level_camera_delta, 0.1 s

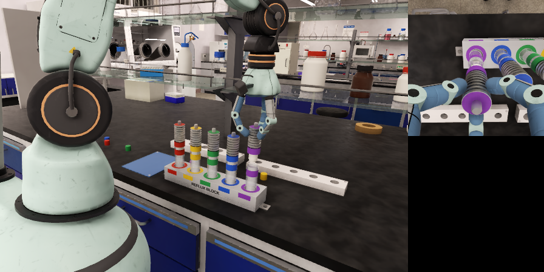R 128 193 629, 0 100 0, -42 0 91, 25, tips 0 -20 145, 18 10 145, -18 11 145. Base. Camera 1205, 1 31 95, 100 -2 0

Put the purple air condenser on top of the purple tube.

R501502499501500500485t500514493i481489489m518490490
